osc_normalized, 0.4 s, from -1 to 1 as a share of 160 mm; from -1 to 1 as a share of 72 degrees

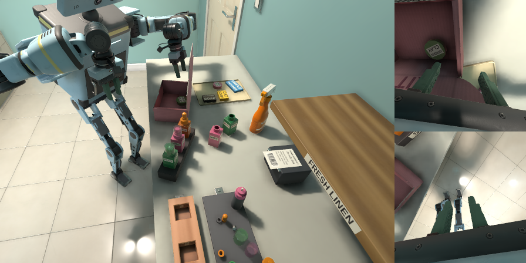R 460 -230 256, 0 0 -100, 0 -100 0, 30. L 439 208 138, 23 2 -97, -26 96 -5, 71. Base. Camera 1061 -605 735, -36 59 -72, 83 56 4

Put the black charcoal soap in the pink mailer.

[0.000, 0.000, 0.000, 0.000, 0.000, 0.000, 0.45, -0.050, 0.589, -0.077, -0.033, -0.054, -0.254, -0.52, 0.000, 0.000, 0.000]
